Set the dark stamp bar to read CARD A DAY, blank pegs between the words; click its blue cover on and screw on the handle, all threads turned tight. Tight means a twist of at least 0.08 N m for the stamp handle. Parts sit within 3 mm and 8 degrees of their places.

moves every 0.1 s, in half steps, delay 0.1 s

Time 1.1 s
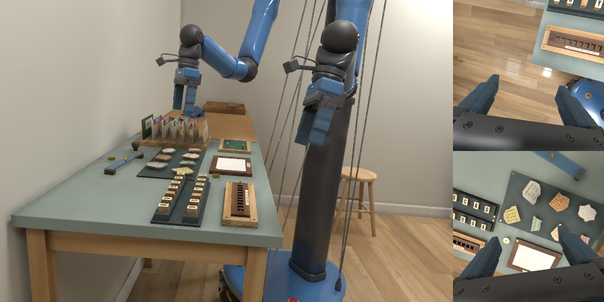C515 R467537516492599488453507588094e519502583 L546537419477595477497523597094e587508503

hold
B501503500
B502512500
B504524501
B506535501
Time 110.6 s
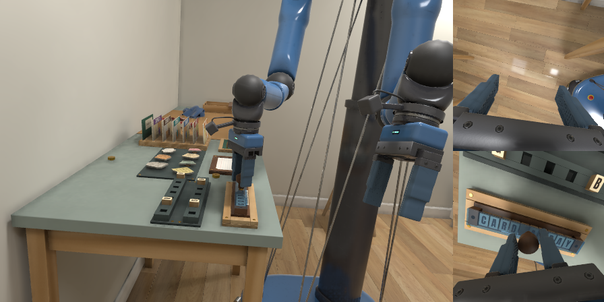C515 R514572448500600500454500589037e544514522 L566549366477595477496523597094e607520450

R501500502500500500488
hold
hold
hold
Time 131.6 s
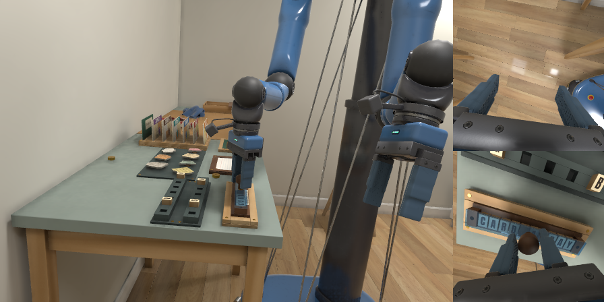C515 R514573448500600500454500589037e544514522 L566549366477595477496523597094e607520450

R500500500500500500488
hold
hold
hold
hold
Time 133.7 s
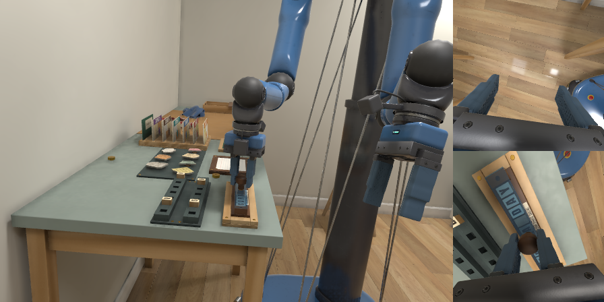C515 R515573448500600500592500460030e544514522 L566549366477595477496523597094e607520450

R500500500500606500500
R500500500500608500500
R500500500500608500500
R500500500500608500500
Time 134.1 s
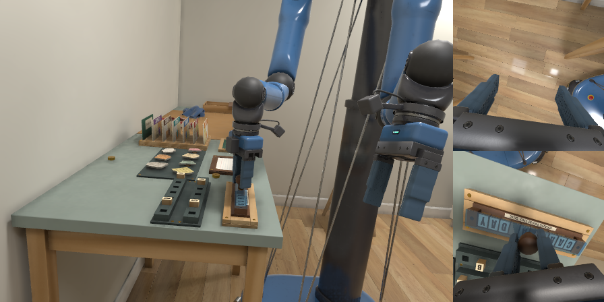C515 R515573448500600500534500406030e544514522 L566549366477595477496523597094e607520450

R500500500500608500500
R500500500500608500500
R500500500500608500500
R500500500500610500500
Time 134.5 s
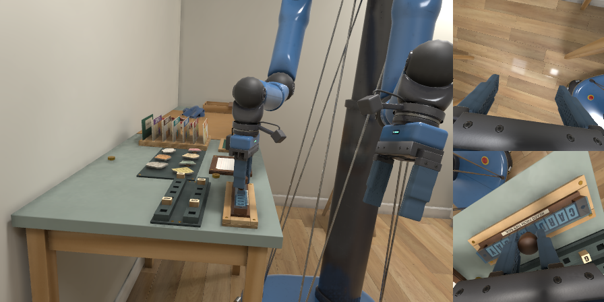C515 R515573448500600500455500411031e544514522 L566549366477595477496523597094e607520450

R500500500500610500500
R500500500500610500500
R500500500500610500500
R501498502500604500500
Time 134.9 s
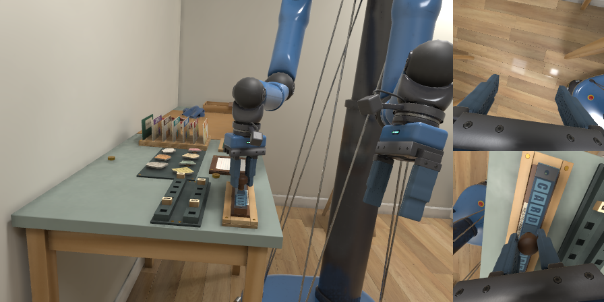C515 R515573448500600500404500471031e544514522 L566549366477595477496523597094e607520450

R499498502500566500500
hold
R500498500500506500500
hold
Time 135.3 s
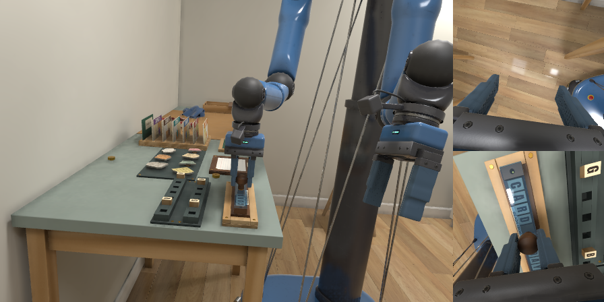C515 R515573448500600500400500509030e544514522 L566549366477595477496523597094e607520450

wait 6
R500498500500500500512
hold
hold
hold
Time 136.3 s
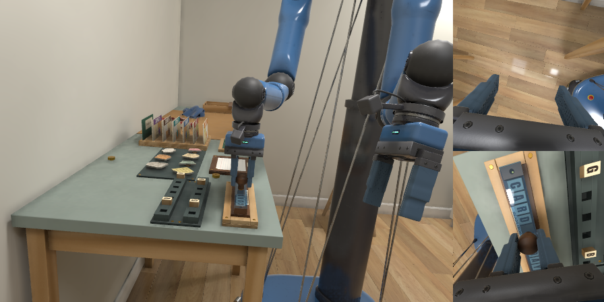C515 R514573448500600500400500509034e544514522 L566549366477595477496523597094e607520450

hold
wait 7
R500480500492500502518
R499456498485500507540
R501440502478502509540
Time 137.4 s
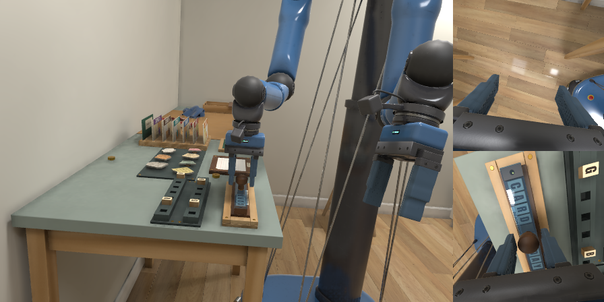C515 R514571448499600498400500509042e545514523 L566550366477595477496523597094e607520450

R505436509472500511540
R508446519470500511540
R509458524469500514540
R510466526469500514500
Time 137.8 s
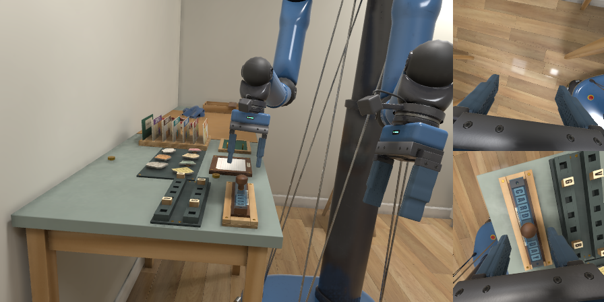C515 R515558450491597479401494510069e549519535 L566549366477595477496523597094e607520450

R511470528470500511500
R509476522478500509500
R507484515485500507500
R502492508492500502500
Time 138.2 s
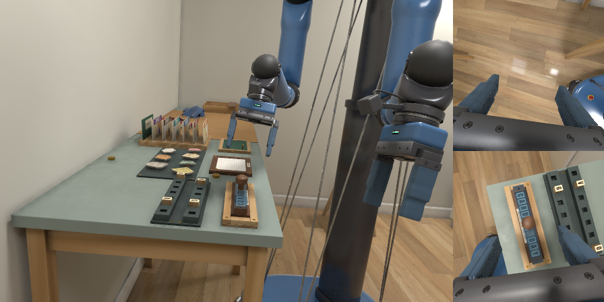C515 R518552455483589459402487513094e556521551 L566549366477595477496523597094e607520450

hold
hold
hold
hold
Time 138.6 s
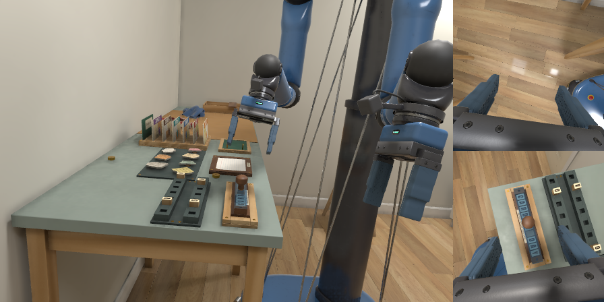C515 R518551456482588456402486513094e557522554 L566549366477595477496523597094e607520450

hold
hold
hold
hold
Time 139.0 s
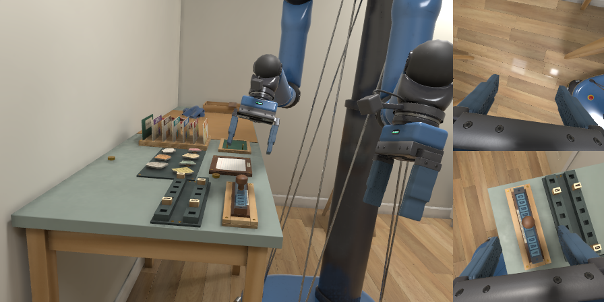C515 R518551456482588456402486513094e557522554 L566549366477595477496523597094e607520450

hold
hold
hold
hold
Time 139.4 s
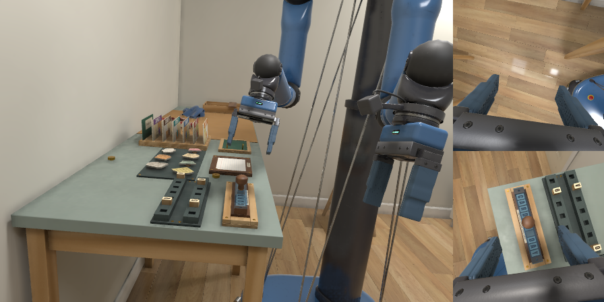C515 R518551456482588456402486513094e557522554 L566549366477595477496523597094e607520450

hold
hold
hold
hold
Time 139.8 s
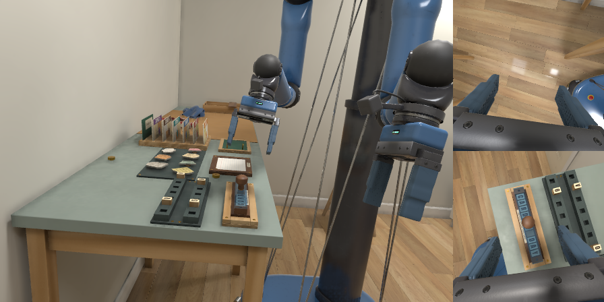C515 R518551456482588456402486513094e557522554 L566549366477595477496523597094e607520450

done
